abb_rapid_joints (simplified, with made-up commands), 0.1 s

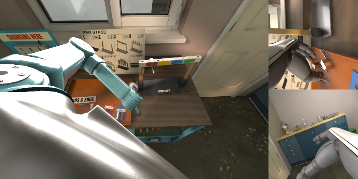R joints -53 13 28 109 40 23 62, 232 -493 100, 93 16 -34, 25 -93 25, 96, tips 15 -12 123, 21 106 124, 4 106 125. L joints 67 45 -112 125 14 -110 86, 355 303 64, -8 61 -78, -99 -14 0, 46, tips 15 -17 124, 21 -77 125, 4 -77 125. Torso joints 359. Base. Head 38 55. Camera 107 44 603, 45 35 -82, 62 -79 0
T_ROB_R: MoveAbsJ [-53.2,13.0,27.8,109.0,39.8,22.8,61.8], v10, fine, tool0;
T_ROB_R: g_MoveTo 96.0;
T_ROB_R: Set_thumb [15.0,-12.0,123.1];
T_ROB_R: Set_index [21.2,105.6,124.3];
T_ROB_R: Set_middle [4.0,106.3,125.3];
T_ROB_L: MoveAbsJ [66.9,45.2,-112.1,124.6,14.1,-109.8,86.1], v10, fine, tool0;
T_ROB_L: g_MoveTo 45.5;
T_ROB_L: Set_thumb [15.0,-16.5,124.2];
T_ROB_L: Set_index [21.2,-77.0,125.0];
T_ROB_L: Set_middle [3.7,-77.1,125.4];
Set_torso [358.8];
Set_base [0.0,0.0,0.0];
Set_head [38.1,55.4];

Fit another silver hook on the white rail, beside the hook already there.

T_ROB_L: MoveAbsJ [64.9,44.8,-112.9,121.5,12.2,-107.3,86.9], v150, fine, tool0;
T_ROB_L: Set_thumb [15.1,-16.2,124.2];
T_ROB_L: Set_index [21.2,-77.1,125.0];
T_ROB_L: Set_middle [4.5,-77.5,124.7];
Set_head [37.9,55.4];
